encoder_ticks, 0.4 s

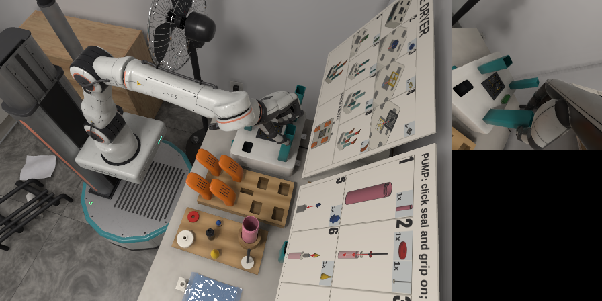R joints 7 14 77 -113 -78 83, 727 64 193, 58 -2 -82, 1 100 -1, 21, tips 22 37 176, 21 94 178, 9 64 89, -14 61 80, -31 59 72. Torso joints 280. Base. Camera 731 -470 979, -19 46 -87, 95 30 -4
2128,2212,2925,758,1165,2990,21,22,37,176,21,94,178,9,64,89,-14,61,80,-31,59,72,280,0,0,2048

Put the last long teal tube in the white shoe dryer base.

2129,2211,2945,764,1180,2968,6,25,62,169,25,70,170,9,64,89,-15,60,80,-30,59,72,280,0,0,2048
